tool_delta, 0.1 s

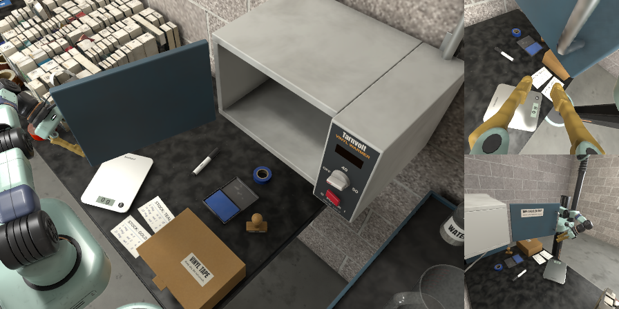R -408 771 629, 73 66 -20, -27 0 -96, 34. Camera 1795, -3 80 60, 100 3 0

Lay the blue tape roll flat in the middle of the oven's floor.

R486500512
